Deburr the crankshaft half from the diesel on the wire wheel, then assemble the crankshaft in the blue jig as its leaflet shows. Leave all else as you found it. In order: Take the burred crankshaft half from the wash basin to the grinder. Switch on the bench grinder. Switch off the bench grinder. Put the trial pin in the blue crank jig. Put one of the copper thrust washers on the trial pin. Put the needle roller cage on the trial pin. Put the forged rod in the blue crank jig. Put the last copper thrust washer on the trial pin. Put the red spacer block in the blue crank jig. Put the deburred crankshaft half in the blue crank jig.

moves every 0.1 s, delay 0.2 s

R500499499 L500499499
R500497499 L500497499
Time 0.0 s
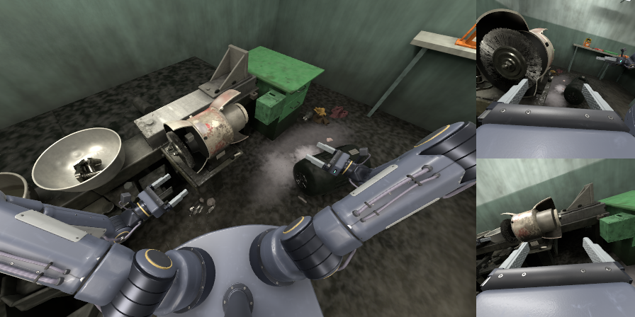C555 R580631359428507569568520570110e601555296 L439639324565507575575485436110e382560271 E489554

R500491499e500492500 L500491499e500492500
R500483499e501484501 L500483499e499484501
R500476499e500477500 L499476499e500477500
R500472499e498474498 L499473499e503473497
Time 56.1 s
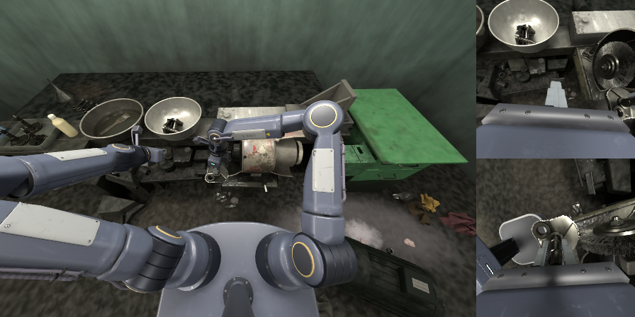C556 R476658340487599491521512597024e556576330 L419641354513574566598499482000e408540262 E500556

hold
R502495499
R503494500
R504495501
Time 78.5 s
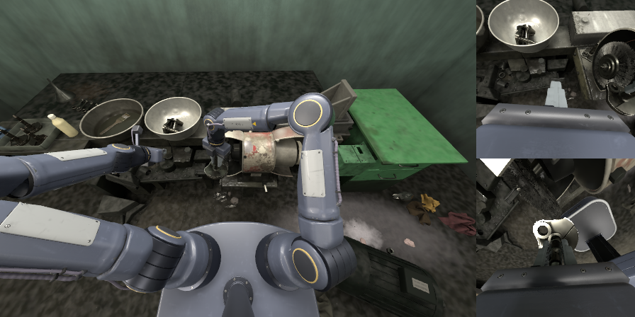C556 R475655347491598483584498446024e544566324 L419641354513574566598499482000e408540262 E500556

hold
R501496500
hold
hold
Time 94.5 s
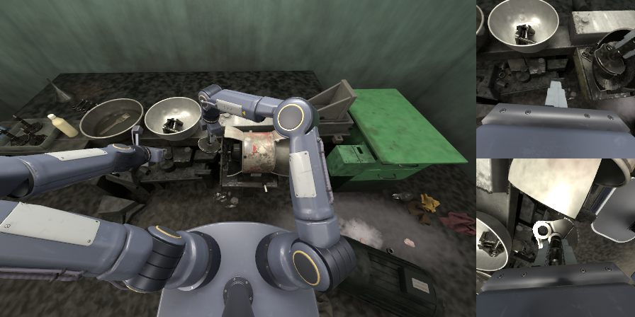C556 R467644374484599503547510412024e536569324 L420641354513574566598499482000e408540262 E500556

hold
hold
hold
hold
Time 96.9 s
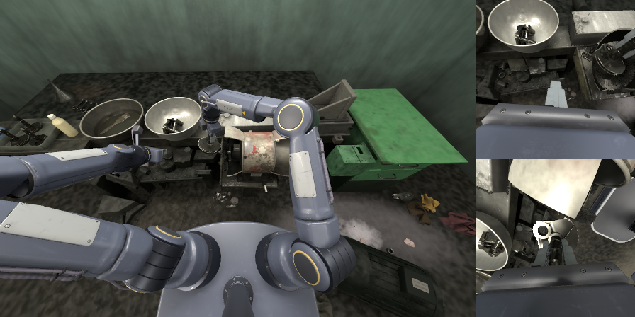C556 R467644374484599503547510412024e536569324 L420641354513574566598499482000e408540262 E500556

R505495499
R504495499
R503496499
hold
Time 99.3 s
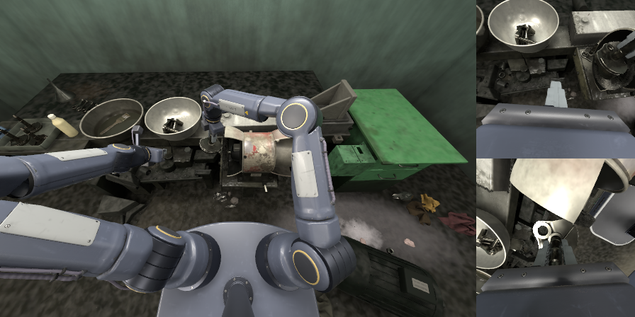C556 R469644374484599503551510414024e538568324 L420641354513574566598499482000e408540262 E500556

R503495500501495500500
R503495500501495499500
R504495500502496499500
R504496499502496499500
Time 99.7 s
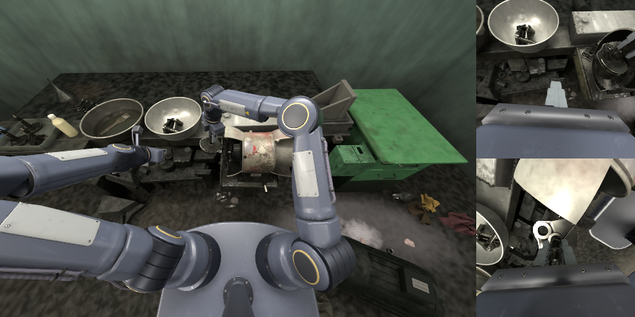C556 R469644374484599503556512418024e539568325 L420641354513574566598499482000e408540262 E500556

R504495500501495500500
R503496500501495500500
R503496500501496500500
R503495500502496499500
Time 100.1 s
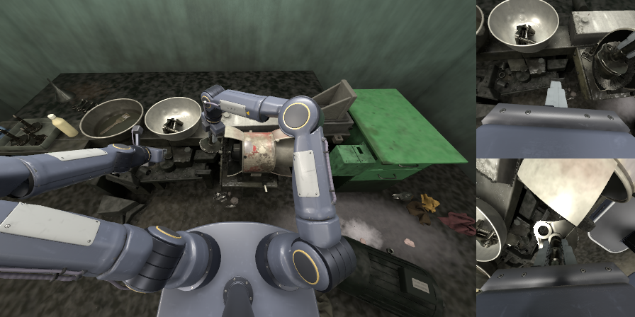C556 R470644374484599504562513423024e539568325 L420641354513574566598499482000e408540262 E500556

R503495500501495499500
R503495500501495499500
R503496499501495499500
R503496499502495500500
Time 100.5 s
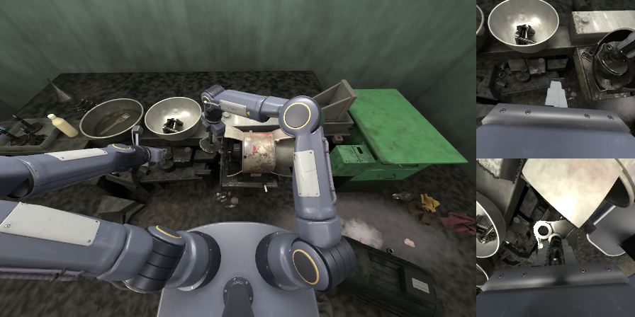C556 R470644374484599504567514427024e540568325 L420641354513574566598499482000e408540262 E500556

R503495500502495500500
R503495500502495499500
R503495500501495499500
R503496499501495499500
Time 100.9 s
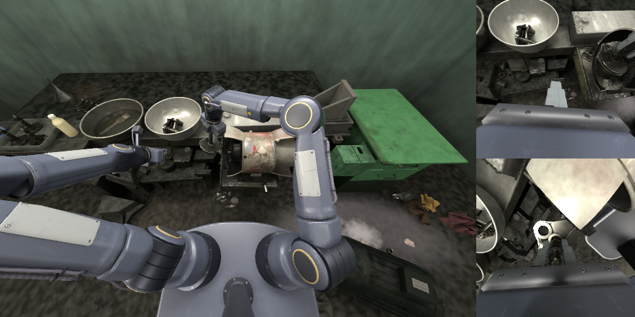C556 R469644374483598505571516431024e541568325 L420641354513574566598499482000e408540262 E500556

R503496500501495500500
R503496499502495500500
R503495500502495499500
R504495500501495499500
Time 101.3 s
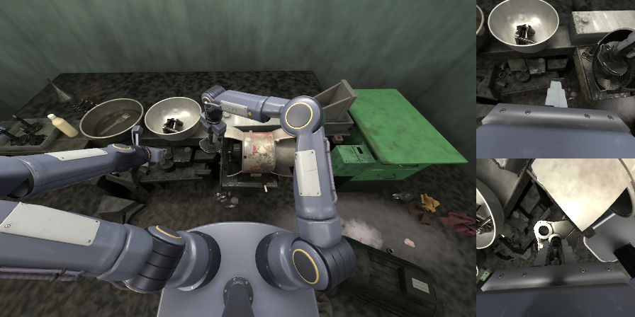C556 R469644374483598505576516437024e541569325 L420641354513574566598499482000e408540262 E500556

R504495500501495499500
R504496500501495499500
R504495500502495499500
R504495501502495499500
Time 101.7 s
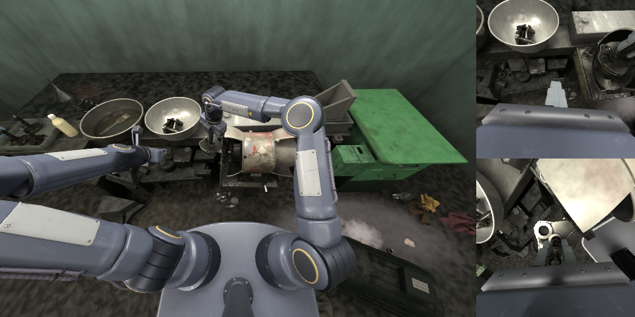C556 R469644374482598505580517442024e541569325 L420641354513574566598499482000e408540262 E500556

R504495500502495499500
R504496500501495499500
R504496500501495499500
R504496501502495499500
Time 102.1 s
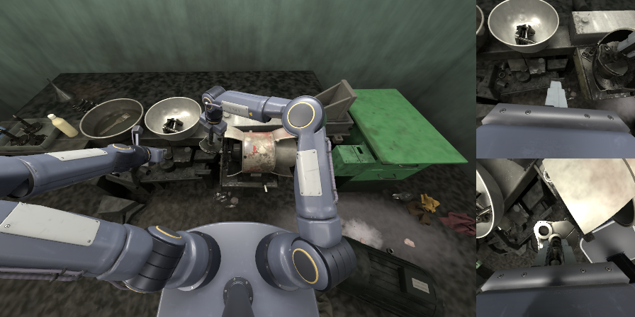C556 R469644374482598506583518448024e542569325 L420641354513574566598499482000e408540262 E500556

R503495501502495499500
R503495500501495499500
R504495500501495499500
R504496500502495499500
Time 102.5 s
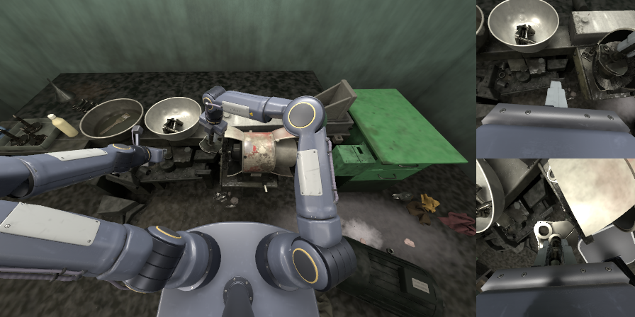C556 R469644374481598506587519454024e542569326 L420641354513574566598499482000e408540262 E500556

R504496500502495499500
R504496500502495499500
R504495500501495499500
R504495500501495499500
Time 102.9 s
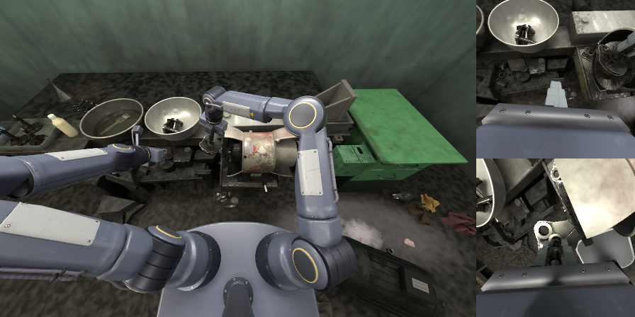C556 R469644374481598506589520459024e543570326 L420641354513574566598499482000e408540262 E500556

R503496500502495499500
R504496500502495499500
R504495500502495499500
R504495500501495499500
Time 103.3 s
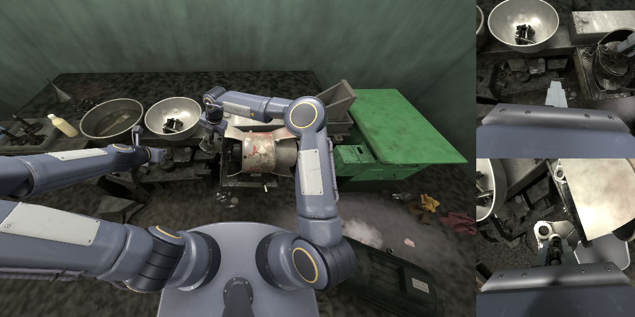C556 R469644374480598506592520467024e543570326 L420641354513574566598499482000e408540262 E500556

R503496500501495499500
R504496500501495499500
R504496500502495499500
R504496500502495499500
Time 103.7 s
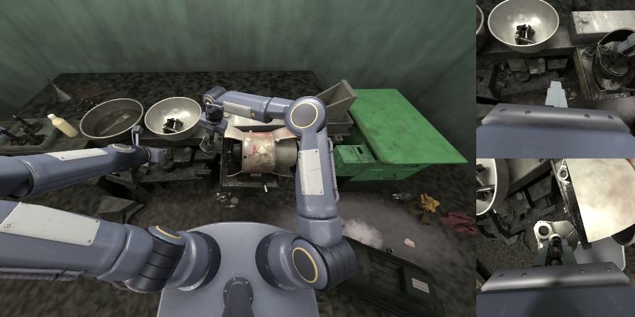C556 R469644374480598506594521473024e544570326 L420641354513574566598499482000e408540262 E500556

R503495501502495499500
R504495501502495499500
R504495500501495499500
R503496499501495499500
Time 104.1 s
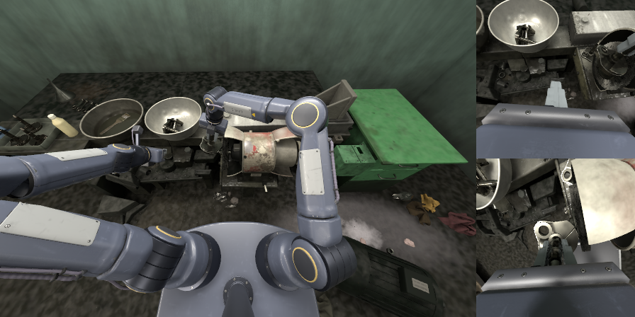C556 R469644374479598506596522480024e544570327 L420641354513574566598499482000e408540262 E500556

R503496500502495499500
R504496500502495499500
R504495500501495499500
R504496500501495499500
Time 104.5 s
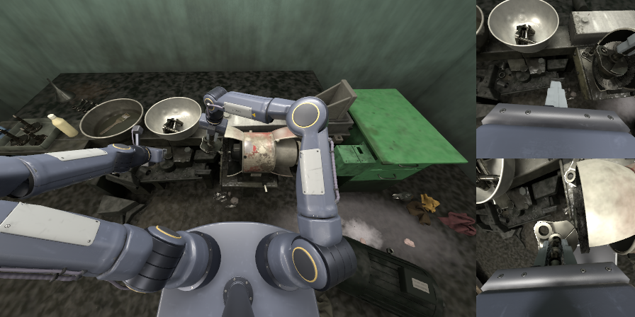C556 R469644374479598507597522487024e545571327 L420641354513574566598499482000e408540262 E500556

R504496500502495499500
R504496500502495499500
R503495500501495498500
R504496500501495498500
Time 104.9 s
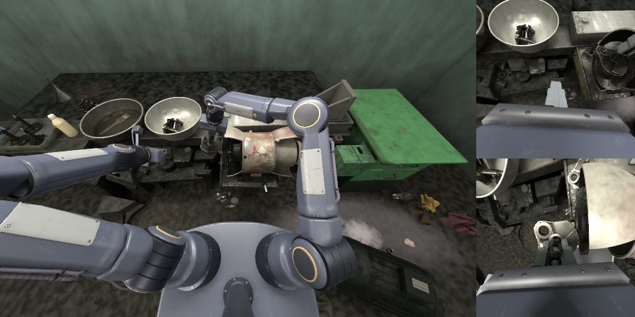C556 R469644374478597507597522494024e546571327 L420641354513574566598499482000e408540262 E500556

R504496500502495499500
R504496500502495500500
R504495500502495499500
R503496500501495498500
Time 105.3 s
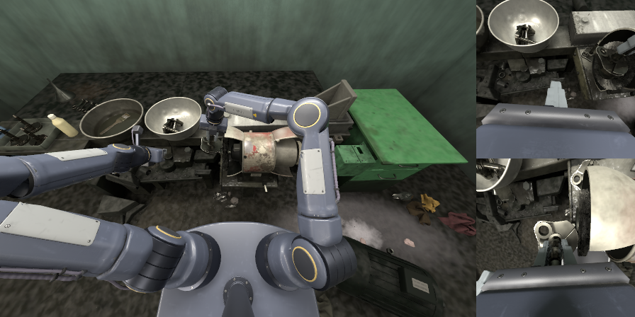C556 R469644374478597507598522501024e546572327 L420641354513574566598499482000e408540262 E500556

R504496500501495498500
R504496500502495499500
R504496500502495499500
R503496500502495499500
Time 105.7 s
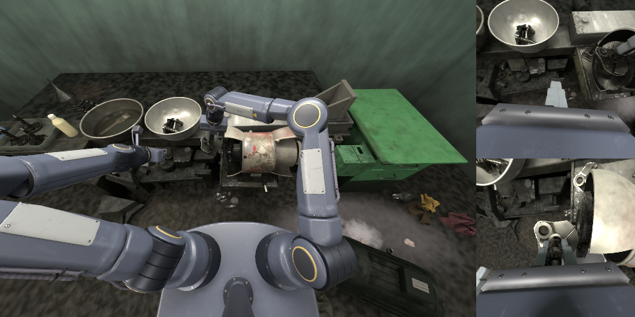C556 R469644374478597506597522508024e546572328 L420641354513574566598499482000e408540262 E500556

R503496500501495499500
R503495500501496499500
hold
hold
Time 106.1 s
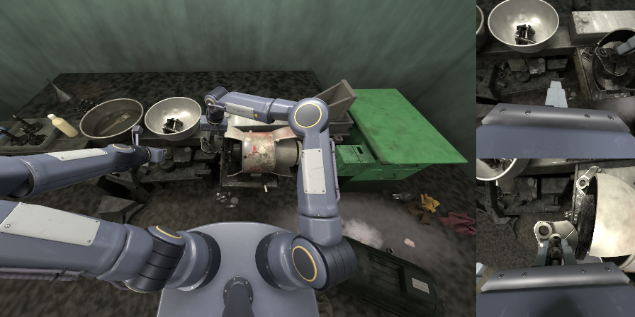C556 R469644374477597506597522514024e547572328 L420641354513574566598499482000e408540262 E500556

hold
hold
R504496499501498499500
R504496499501496499500
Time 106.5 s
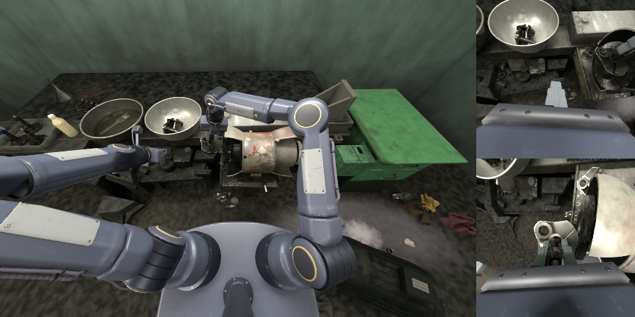C556 R469644374477597506596522515024e546573328 L420641354513574566598499482000e408540262 E500556

R503496500502495499500
R503496501502495499500
R504496500502495499500
R504495499501495499500
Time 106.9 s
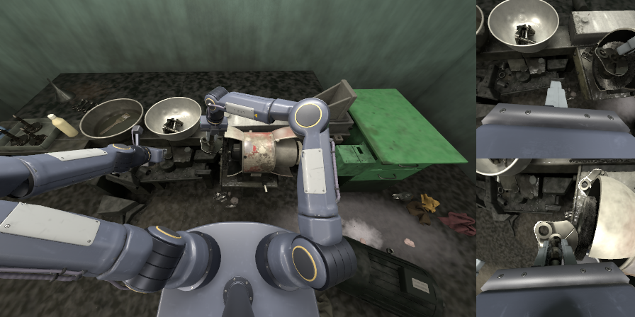C556 R469644374477597507596521520024e547573328 L420641354513574566598499482000e408540262 E500556

R504495500501495499500
R503496500501495499500
R504496500502495499500
R504496500502495499500
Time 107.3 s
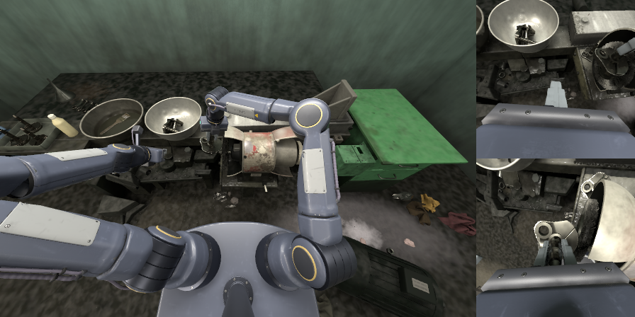C556 R468644374476597506594521527024e547573328 L420641354513574566598499482000e408540262 E500556

R503495500502495499500
R503496500502495499500
R504495500502495499500
R504495500501495499500
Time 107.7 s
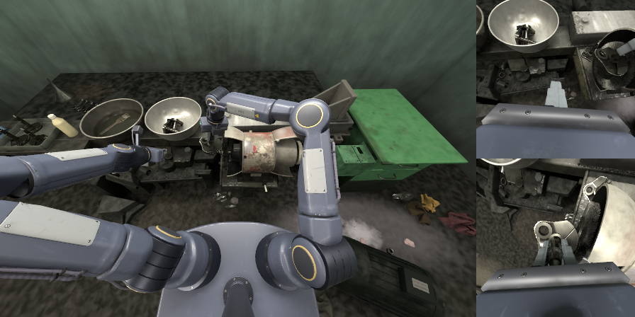C556 R468644374476597506592521533024e548574329 L420641354513574566598499482000e408540262 E500556

R503495500501495499500
R503496500502495499500
R503496500502495499500
R504496499502495499500
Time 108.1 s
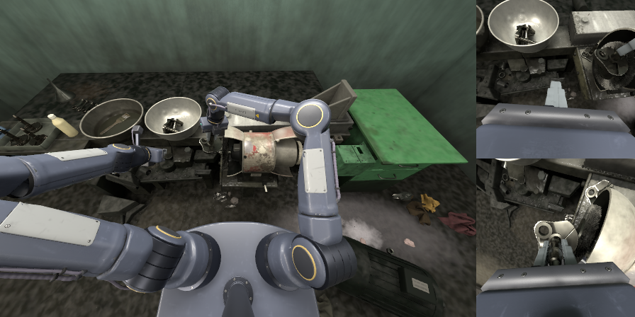C556 R468644374475597506589520540024e548574329 L420641354513574566598499482000e408540262 E500556

R504496500501495499500
R503495500501495499500
R503495500502495499500
R504496500502495499500
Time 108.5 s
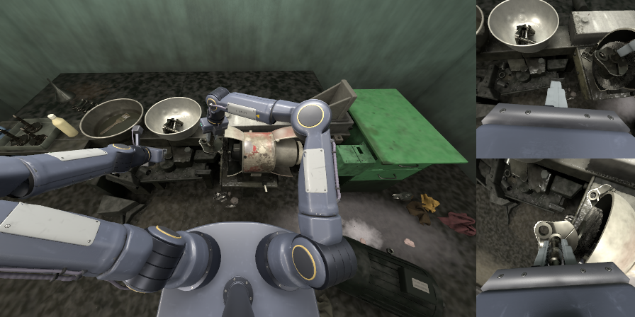C556 R468644374475597505587520546024e549574329 L420641354513574566598499482000e408540262 E500556

R504496500502495499500
R503496500501495499500
R503496500501495499500
R504496500502495499500
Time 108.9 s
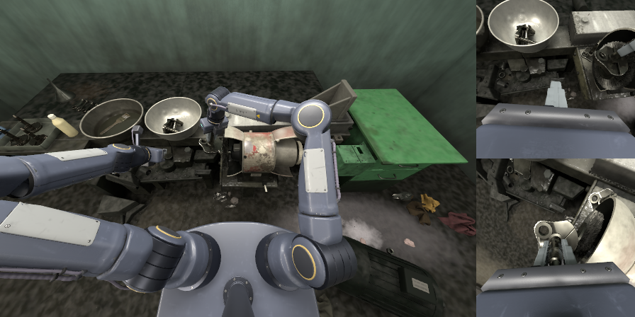C556 R468644374474597506583519552024e549575329 L420641354513574566598499482000e408540262 E500556

R503496499502495499500
R503496499502495499500
R503496500501495499500
R503495500501495499500
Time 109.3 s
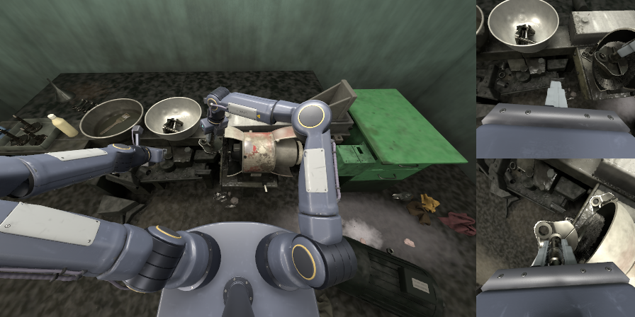C556 R468644374474596505580518558024e549575329 L420641354513574566598499482000e408540262 E500556

R503495500502495499500
R504496499502495499500
R503496499502495499500
R503496500501495499500
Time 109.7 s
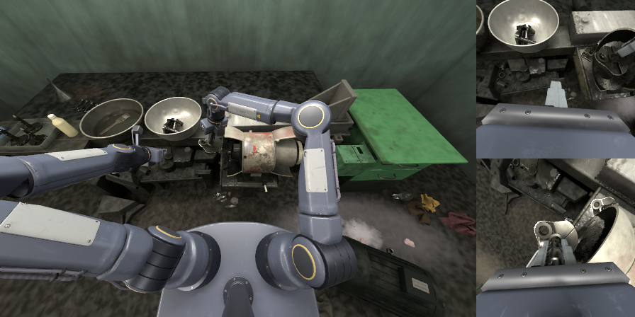C556 R468644374474596505576517563024e549576330 L420641354513574566598499482000e408540262 E500556

R503496500501495499500
R504496499501495499500
R503495499502495499500
R503495500502495499500
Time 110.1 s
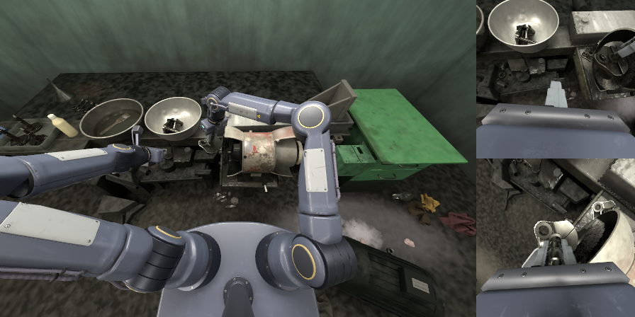C556 R468644374474596504572517568024e550577330 L420641354513574566598499482000e408540262 E500556

R503495500502495499500
R504496500502495499500
R504496500502495499500
R503496500501495499500
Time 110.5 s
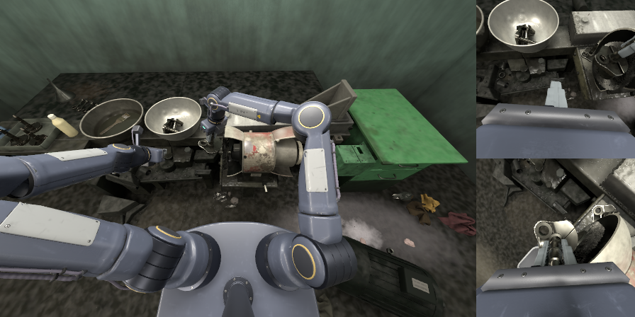C556 R468644374473596504567515573024e550577330 L420641354513574566598499482000e408540262 E500556

R503496500501495499500
R504496500502495499500
R504495499502495499500
R503495499502495499500
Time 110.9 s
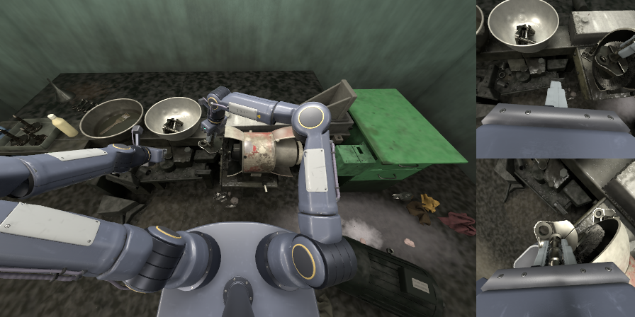C556 R468644374473596504561514578024e550578331 L420641354513574566598499482000e408540262 E500556

R503496500502495499500
R503496500502495499500
R503496500501495499500
R503495500501495499500
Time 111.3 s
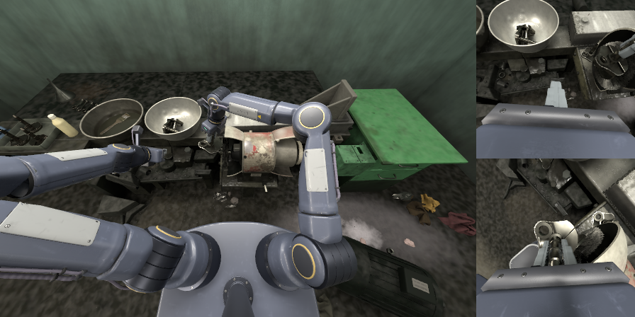C556 R468644374473596504556512582024e550578331 L420641354513574566598499482000e408540262 E500556

R503496500502495499500
R503496500502495499500
R503496499502495499500
R503496500501495499500
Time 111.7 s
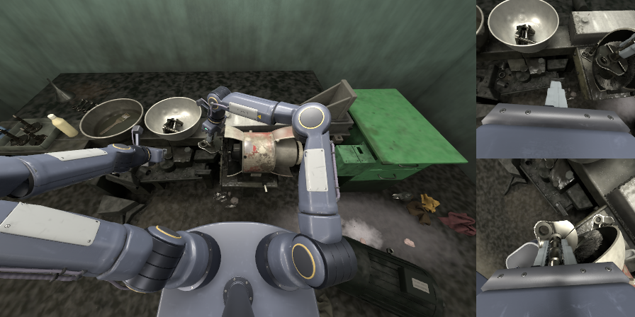C556 R468644374473596503551512585024e550579331 L420641354513574566598499482000e408540262 E500556

R503495500501495499500
R503495500502495499500
R503495499502495500500
R503496499502495500500
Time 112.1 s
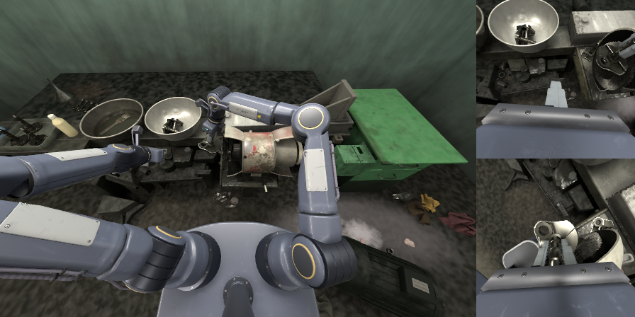C556 R468644374473596502544510589024e550579331 L420641354513574566598499482000e408540262 E500556

R503496500502495499500
R503496500502495499500
R503495500501495499500
R503495499501495499500
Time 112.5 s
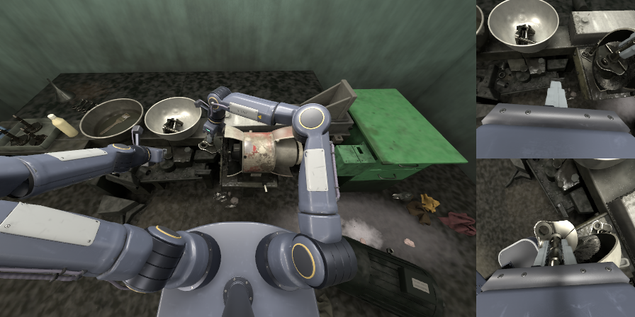C556 R468644374472596503538508592024e551580331 L420641354513574566598499482000e408540262 E500556

R503495499502495499500
R503496499502495499500
R503496500502495500500
R503496500502495499500
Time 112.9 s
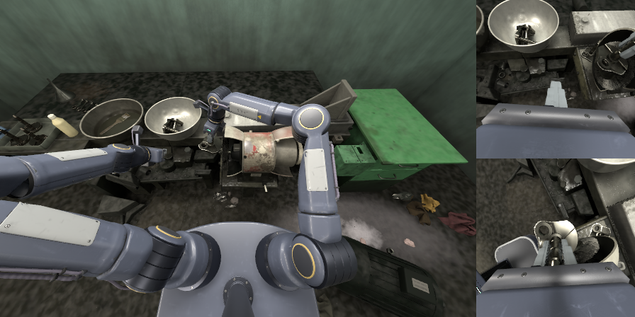C556 R468644374472596502532507595024e551580332 L420641354513574566598499482000e408540262 E500556

R502495500502495499500
R503495500501495499500
R503496500501495500500
R503496499501495500500
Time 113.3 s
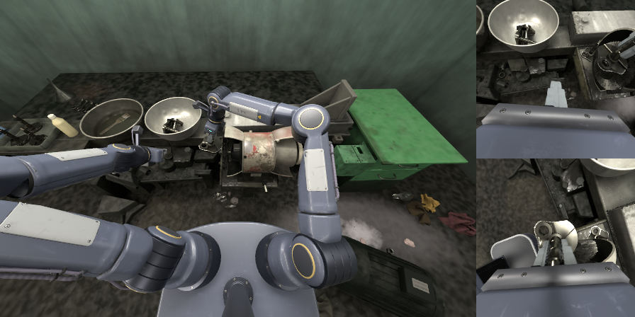C556 R468644374472596502526505596024e551581332 L420641354513574566598499482000e408540262 E500556

R502496499502495499500
R503496499502495499500
hold
hold
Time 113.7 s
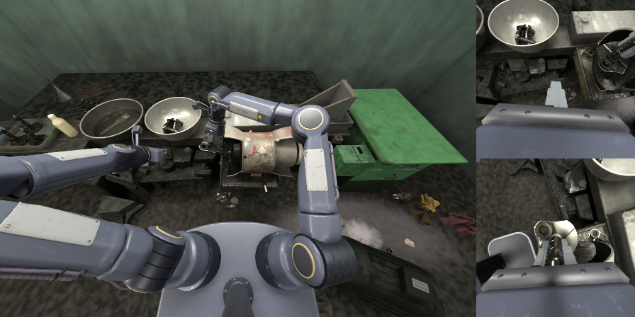C556 R468644374472596501519504598024e551581332 L420641354513574566598499482000e408540262 E500556

hold
hold
R503496500501498499500
R503495499501496499500
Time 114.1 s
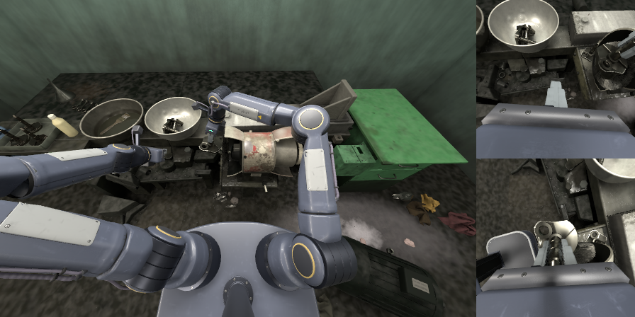C556 R468644374472596501517504598024e551582332 L420641354513574566598499482000e408540262 E500556

R503495499502495499500
R503496500502495500500
R503496500502495500500
R503496500501495499500
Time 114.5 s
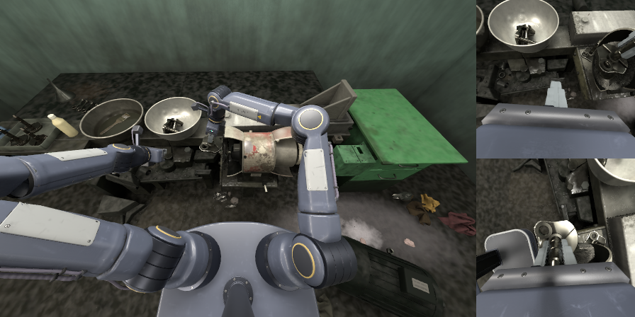C556 R468644374472596501512503599024e551582332 L420641354513574566598499482000e408540262 E500556

R503495499502495499500
R503496500502495499500
R503495500502495500500
R502495500501495499500
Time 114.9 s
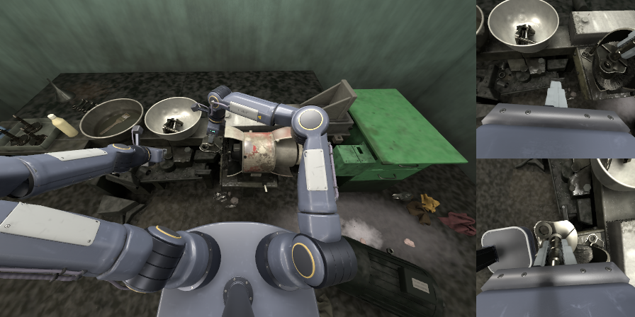C556 R468644374472596500506501600024e551582333 L420641354513574566598499482000e408540262 E500556

R502495500502495499500
R503496499502495499500
R503496499502495500500
R503495499501495500500
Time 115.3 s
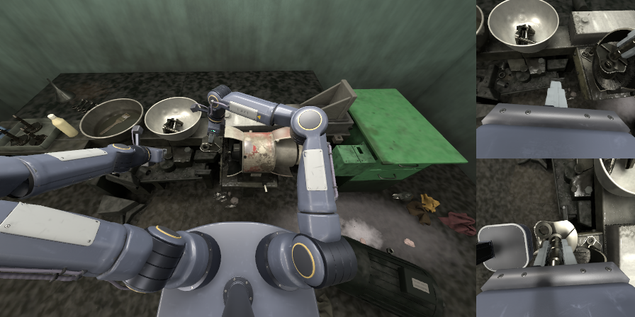C556 R468644374472596500499500600024e551583333 L420641354513574566598499482000e408540262 E500556

R503495500501495499500
R502496499502495499500
R503496499502495499500
R503496499502495500500
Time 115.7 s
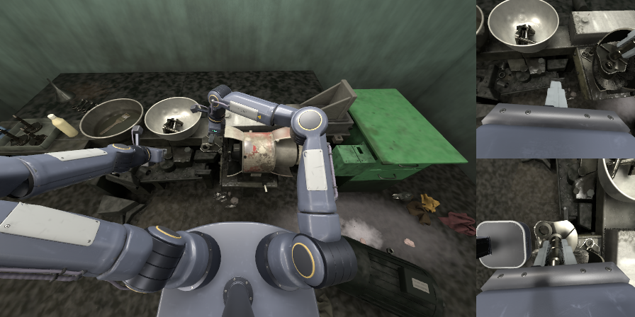C556 R468644374472596499492499600024e551584333 L420641354513574566598499482000e408540262 E500556

R502496500502495500500
R502496500502495499500
R502495499501495499500
R503495499501495500500
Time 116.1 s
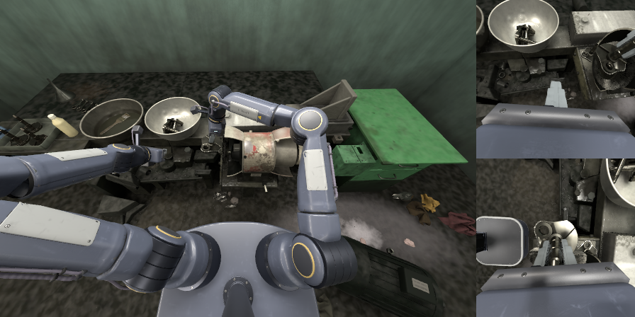C556 R468644374472596499486497599024e551584333 L420641354513574566598499482000e408540262 E500556

R503496499502495500500
R502496500502495500500
R502496499502494499500
R502495499502495499500
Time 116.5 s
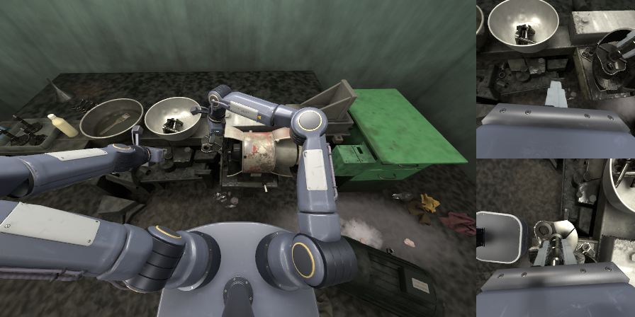C556 R468644374472596498479496598024e551584333 L420641354513574566598499482000e408540262 E500556

R502495499502495499500
R503495500502495500500
R503496499501495500500
R502496499501495500500
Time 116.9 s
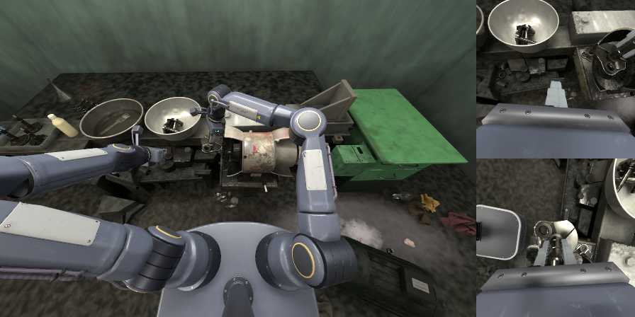C556 R468644374473596498472494596024e550585333 L420641354513574566598499482000e408540262 E500556

R502495499502495499500
R502495500502495499500
R503495499502495500500
R503496500502495500500
